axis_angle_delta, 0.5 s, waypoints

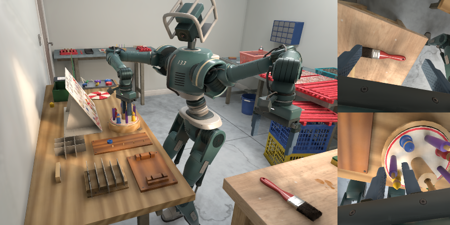R 362 -82 109, 0 0 -100, 32 -95 0, 30. L 197 670 285, 0 0 -100, 0 -100 0, 110. Base. Camera 776 1058 642, -47 -79 -40, -87 50 3

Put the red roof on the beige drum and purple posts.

right position: 0.1 -4.1 9.6; rotation: -0.02 -0.03 -1.00 11.5; gripper: 5.0
left position: 0.0 0.0 0.0
base: 0.0 0.0 0.0
